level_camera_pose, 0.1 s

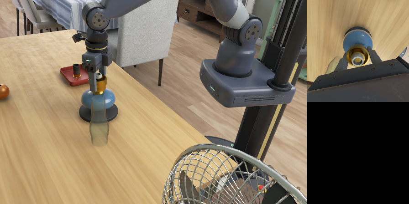R -148 466 805, 0 100 0, 28 0 96, 58. Base. Camera 1346, 4 55 84, 100 -8 0
R463617451500600500528500596058 B500500500

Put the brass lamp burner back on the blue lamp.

R463618451500600500528500596050
